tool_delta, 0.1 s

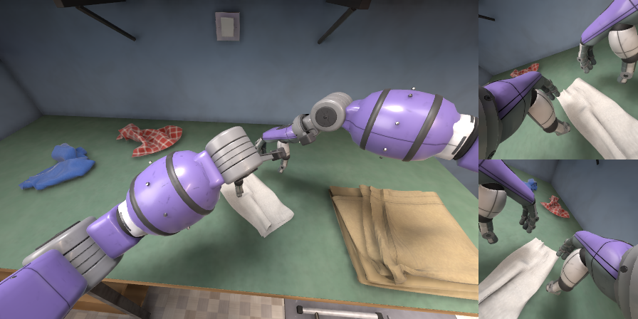R 89 381 409, -9 99 -6, -73 -2 69, 62, tips 15 8 125, 21 85 125, 5 86 125, -13 86 122. L -15 381 335, 10 99 6, 38 2 -92, 63, tips 15 -8 124, 21 -86 125, 4 -86 125, -13 -86 122. Base. Head -5 42. Camera 497, 0 67 74, 100 0 0

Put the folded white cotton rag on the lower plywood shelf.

R500500503500500500501t500500500i500500500m500500500r500500500 L500500503500500500501t500500500i500499500m500500500r500500500
